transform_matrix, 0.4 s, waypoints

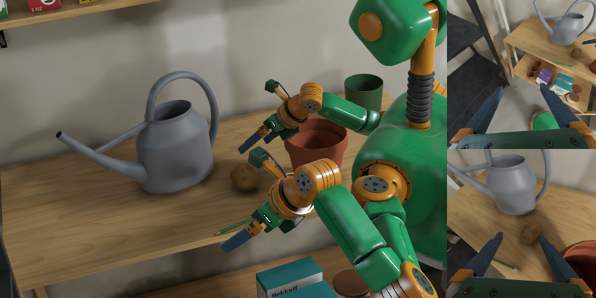R 504 -221 163, 69 -7 -72, -28 -95 -17, 80. L 267 271 327, 67 -15 -73, -15 -99 6, 80. Camera -239 1122 1110, 45 -72 -53, -87 -48 -9
right matrix: 0.672 -0.276 0.687 0.504 -0.316 -0.946 -0.071 -0.221 0.670 -0.170 -0.723 0.163; gripper: 0.080
left matrix: 0.732 -0.147 0.665 0.267 -0.065 -0.987 -0.147 0.271 0.678 0.065 -0.732 0.327; gripper: 0.080

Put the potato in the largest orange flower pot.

right matrix: 0.595 -0.661 0.458 0.544 -0.684 -0.715 -0.144 -0.249 0.422 -0.228 -0.877 0.064
left matrix: 0.732 -0.148 0.665 0.267 -0.065 -0.987 -0.148 0.271 0.679 0.065 -0.732 0.327
